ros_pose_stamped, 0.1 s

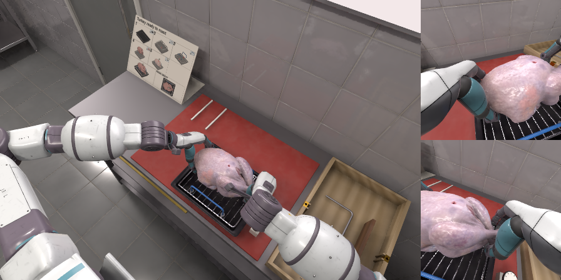R 613 79 133, 2 25 -97, 100 -3 1, 52, tips 16 23 152, 29 100 155, 5 92 153. L 604 297 126, 0 -44 -90, -100 -2 1, 74, tips 17 -9 155, 27 -117 157, 5 -89 154. Base. Camera 240 -23 986, 44 35 -83, 63 -78 1
right_pose: {position: {x: 0.6131, y: 0.0793, z: 0.1333}, orientation: {x: -0.712, y: -0.691, z: -0.092, w: 0.084}}
right_gripper: {position: 0.0521}
right_thumb: {thumb_x: 0.0163, thumb_y: 0.0232, thumb_z: 0.1525}
right_index: {index_x: 0.0286, index_y: 0.0999, index_z: 0.1548}
right_middle: {middle_x: 0.0051, middle_y: 0.0916, middle_z: 0.1532}
left_pose: {position: {x: 0.6042, y: 0.2965, z: 0.1257}, orientation: {x: 0.695, y: -0.683, z: 0.158, w: 0.159}}
left_gripper: {position: 0.0738}
left_thumb: {thumb_x: 0.0165, thumb_y: -0.0086, thumb_z: 0.1548}
left_index: {index_x: 0.0271, index_y: -0.1167, index_z: 0.1568}
left_middle: {middle_x: 0.0047, middle_y: -0.0888, middle_z: 0.1545}
base: {forward: 0.0000, left: 0.0000, turn_left: 0.000}

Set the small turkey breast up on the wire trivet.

right_pose: {position: {x: 0.6086, y: 0.0849, z: 0.1274}, orientation: {x: -0.704, y: -0.698, z: -0.095, w: 0.090}}
right_gripper: {position: 0.0373}
right_thumb: {thumb_x: 0.0235, thumb_y: 0.0536, thumb_z: 0.1456}
right_index: {index_x: 0.0295, index_y: 0.0750, index_z: 0.1505}
right_middle: {middle_x: 0.0059, middle_y: 0.0870, middle_z: 0.1520}
left_pose: {position: {x: 0.6001, y: 0.2920, z: 0.1207}, orientation: {x: 0.691, y: -0.687, z: 0.156, w: 0.159}}
left_gripper: {position: 0.0588}
left_thumb: {thumb_x: 0.0218, thumb_y: -0.0307, thumb_z: 0.1551}
left_index: {index_x: 0.0290, index_y: -0.1018, index_z: 0.1587}
left_middle: {middle_x: 0.0059, middle_y: -0.0796, middle_z: 0.1514}
base: {forward: -0.0002, left: 0.0000, turn_left: 0.000}
